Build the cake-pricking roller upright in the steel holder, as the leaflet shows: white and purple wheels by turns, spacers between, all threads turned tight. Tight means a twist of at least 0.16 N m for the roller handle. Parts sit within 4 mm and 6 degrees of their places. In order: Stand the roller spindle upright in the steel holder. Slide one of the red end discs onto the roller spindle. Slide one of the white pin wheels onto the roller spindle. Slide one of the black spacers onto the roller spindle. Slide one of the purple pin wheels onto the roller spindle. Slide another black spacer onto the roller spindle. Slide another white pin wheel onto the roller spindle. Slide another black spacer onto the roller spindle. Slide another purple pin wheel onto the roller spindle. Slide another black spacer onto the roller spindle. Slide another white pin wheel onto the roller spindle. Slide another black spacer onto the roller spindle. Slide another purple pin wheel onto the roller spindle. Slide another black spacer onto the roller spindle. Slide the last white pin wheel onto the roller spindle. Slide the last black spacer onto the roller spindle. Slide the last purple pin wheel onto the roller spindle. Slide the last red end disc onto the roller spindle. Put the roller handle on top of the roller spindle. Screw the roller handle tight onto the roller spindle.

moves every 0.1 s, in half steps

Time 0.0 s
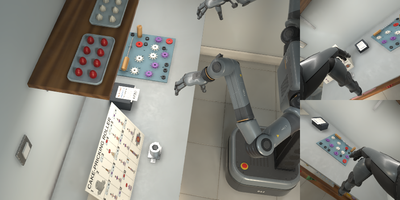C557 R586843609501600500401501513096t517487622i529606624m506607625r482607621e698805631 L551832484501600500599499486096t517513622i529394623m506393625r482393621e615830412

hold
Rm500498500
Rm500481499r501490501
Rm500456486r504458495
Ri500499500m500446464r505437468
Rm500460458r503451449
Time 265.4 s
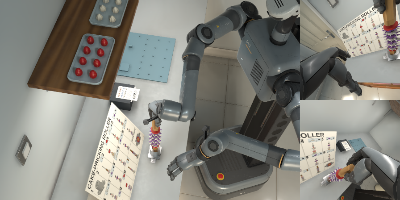C557 R511833443502600492470509595023t516525623i525566625m506564624r486543556e556772504 L540849397500600500596500527096t517513622i529394623m506393625r482393621e649788374

hold
hold
R501504498500498497500t502508499i500495499m500497499
R501504498500494497500t499500500i500499500m500499500
R501504498498494499500t500499500i500501500m500501500
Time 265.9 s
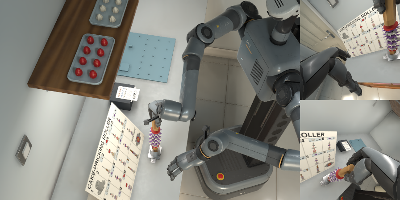C557 R511833443502600492468508594025t516523624i525566625m506564624r486543556e556771504 L540849397500600500596500527096t517513622i529394623m506393625r482393621e649788374

R501504498498496499500t500499500i500502500m500502500
R500502500498496499500t500499500i500503500m500503500
R500502500500492500500t500498500i500503500m500503500
R500500500500474500500t501493500i501509500m500509500r500499504
R501498498500452500500t501494500m500509500r500499505e483470532
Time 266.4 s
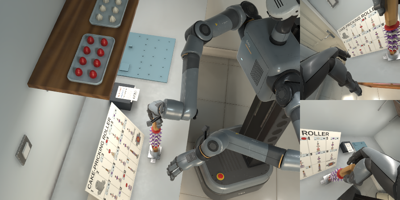C557 R511834442504600492454509588038t516519624i526574625m506572624r487542558e555770507 L540849397500600500596500527096t517513622i529394623m506393625r482393621e649788374

R500496500500428500500t501497500r500499505
R500498500500410500500r500499505
R500498500498402499500r500499505e471462576
R500498500498400499500r500499504
R502500501499400502500
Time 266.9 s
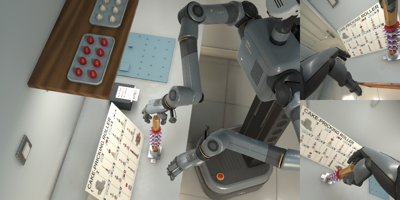C557 R511833442509600498403509523043t517517624i526577625m506576624r487540566e548760524 L540849397500600500596500527096t517513622i529394623m506393625r482393621e649788374

R502500501499402502500e477490578
R500500500498400499500
R500500500498402499500e483506570
R500500500500400500500
R500498500500400500500
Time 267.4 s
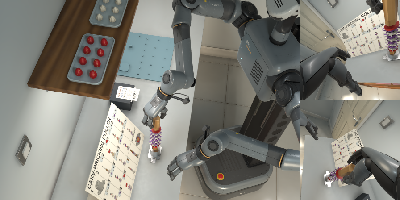C557 R512833443507600507424510435043t517517624i526577625m506576624r487540566e542761542 L540849397500600500596500527096t517513622i529394623m506393625r482393621e649788374

R500500500498406499500e490522537
R499500502498410499500
R499500502500408500500
R499500502500408500500t500501500i500498499e484570498
R499500502500414500500t500502500
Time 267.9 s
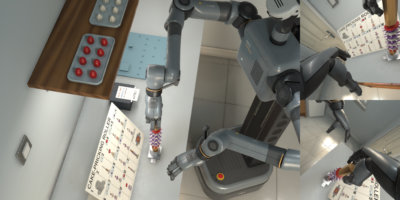C557 R512833443500600509499509400042t517517624i526576625m506576624r487540566e539772547 L540849397500600500596500527096t517513622i529394623m506393625r482393621e649788374

R499502502500424500500t500508499i500496499m500497499r500500499
R500500500500444500500t500505500i500496500m500496500r500500501
Rt500504500m500496500r500500501
R502498501500494500500t500503501i500497501m500496501
Rt500504500i500496500m500496500
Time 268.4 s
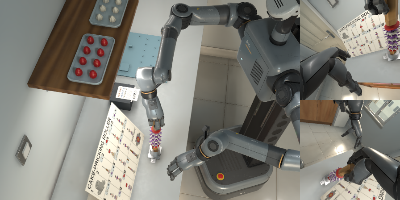C557 R512833443498600509531509405030t517524624i526571625m506571624r487540567e538779542 L540849397500600500596500527096t517513622i529394623m506393625r482393621e649788374

R499500502t500504500i500495500m500496500
Rt500505500i499494500m500495500
Rt500499500i500500499m500496500
Ri500501499m500498500
Rt501508498i500496499r500500499
Rt501515496i499492499m500496498r500500497
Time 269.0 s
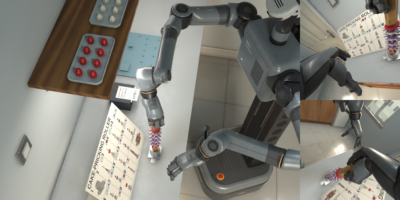C557 R512833443497600509530509405026t517525624i525568624m506566625r487540567e538779542 L540849397500600500596500527096t517513622i529394623m506393625r482393621e649788374

Rt501511498i499494500m500497499
Rt501511498i499494499m500496499r500500497
R500500500500514500500t501512497i499493498m500496498r500500497
R500500500500538500500m500495498r500500497
R500500500500560500500t502513497r500500497e501466528
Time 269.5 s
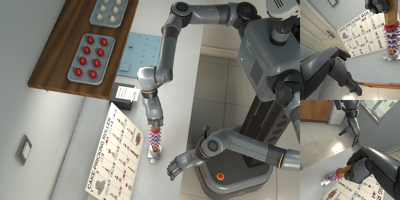C557 R512833443499600509518509402023t516527624i525567625m506567624r487540562e538778545 L540849397500600500596500527096t517513622i529394623m506393625r482393621e649788374

R500500500500578500500r500500497
R500500500500588500500t502514496i499493498
R501500498500590500500t502515496i499492498m500494498r500501498
R501500498500592500500t503516496i499491498m500493498r500501498e511460486
R498500499498598499500
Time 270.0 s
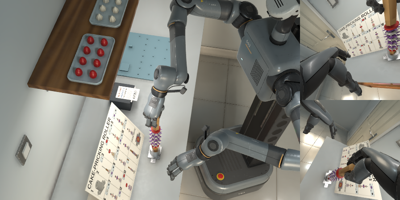C557 R512833443505600508443510418023t516527623i525567624m506567624r487541558e540766547 L540849397500600500596500527096t517513622i529394623m506393625r482393621e649788374

R498500499498602499500r500501499e511476458
R500502500500600500500
R500502500500600500500
R498502499501600498500e518494426
R498502499501602498500
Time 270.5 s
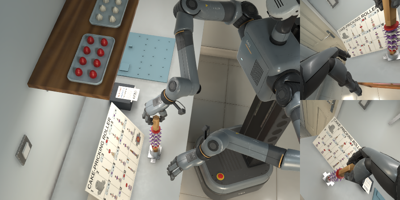C557 R511833443509600500400509498023t516527624i525567625m506566624r487542557e544762533 L540849397500600500596500527096t517513622i529394623m506393625r482393621e649788374

R501502498501602498500
R501502498501602498500e530520420
R502504501501600498500
R502504501500596497500
R503504500500586497500
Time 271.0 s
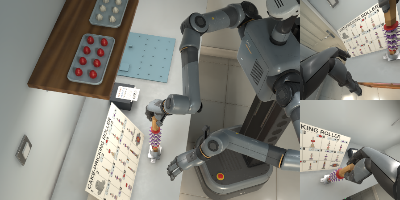C557 R511833443505600493438509578023t516527624i525567625m506566624r487542557e551768513 L540849397500600500596500527096t517513622i529394623m506393625r482393621e649788374

R503504500500568497500
R502504501500536497500
R502504501
hold
hold
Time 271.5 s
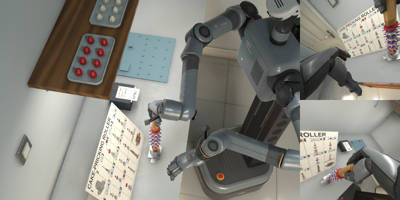C557 R511833443502600492466509593023t516527624i525567625m506566624r487542557e555773506 L540849397500600500596500527096t517513622i529394623m506393625r482393621e649788374

hold
hold
R501504498501496498500t501508498i500495499m500497499
R501504498501494498500t499500500i500499500m500499500
R500504500498494499500t500499500i500501500m500501500
Rt500499500i500502500m500502500
